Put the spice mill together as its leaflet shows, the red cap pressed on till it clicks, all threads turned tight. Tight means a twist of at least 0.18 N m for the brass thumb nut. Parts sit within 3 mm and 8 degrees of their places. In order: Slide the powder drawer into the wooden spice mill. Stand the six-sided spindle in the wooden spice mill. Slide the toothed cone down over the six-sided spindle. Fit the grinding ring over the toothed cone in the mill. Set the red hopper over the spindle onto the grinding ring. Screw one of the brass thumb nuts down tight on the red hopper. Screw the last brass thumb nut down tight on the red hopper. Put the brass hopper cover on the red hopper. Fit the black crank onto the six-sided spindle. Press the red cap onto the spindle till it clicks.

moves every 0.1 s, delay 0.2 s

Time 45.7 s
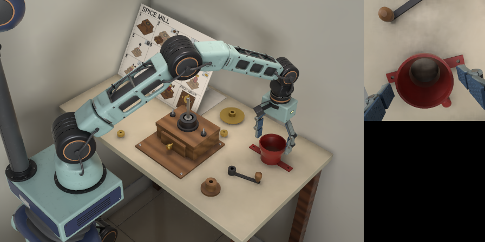C541 R574790561500600500427500568106e498687530

hold
R500500500500501500460
R500500500500501500460
R500500500500500500460
R500500500500500500460
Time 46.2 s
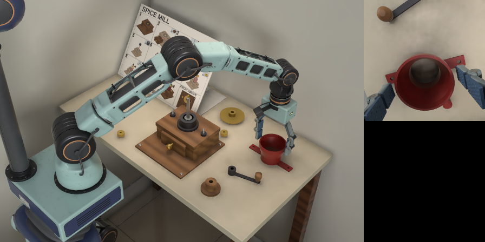C541 R574791561500600500427500569094e498687530

R500500500500500500490
R500500500500500500490
R500500500500500500490
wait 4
R500490500
R499479501
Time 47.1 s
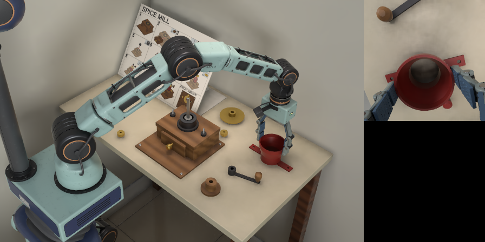C541 R574791561500600500427500568089e498687530

R496464502
R491455503
R483453505
R475455507
R468460510
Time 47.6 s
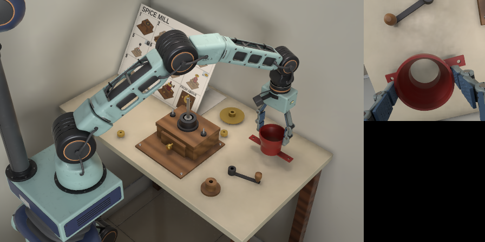C541 R571775562501600500427501568089e492678529

R462466511
R458471513
R456474513501500501500
R455475514
R455475513
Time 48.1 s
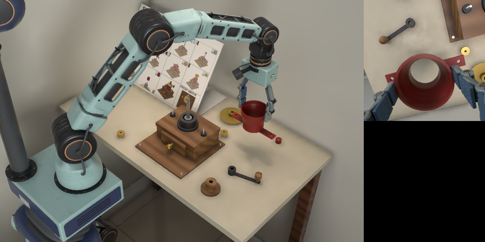C541 R552756567501600500427501568089e474662527

R456475513
R456476513
R455475513
R455475514
R456475513
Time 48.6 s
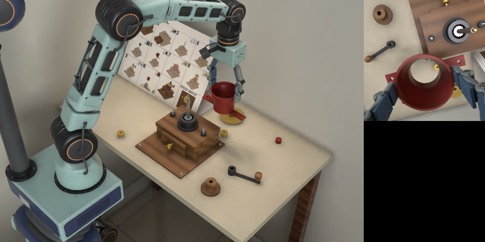C541 R527743574501600500427500568089e456652523

R457479513
R465497511
R474518508
R487534504
R496540501
